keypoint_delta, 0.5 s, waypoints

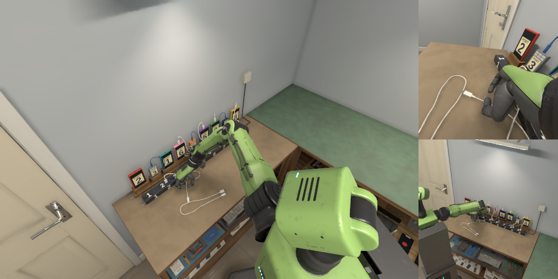R -149 1011 626, 10 94 -32, -97 2 -24, 5, tips 18 32 106, 18 62 108, 6 43 74, -10 40 66. Base. Camera 1041, -2 72 70, 100 3 0

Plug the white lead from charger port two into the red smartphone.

R514532457490509522480507523t500500500m500500500r500500500 B500500500
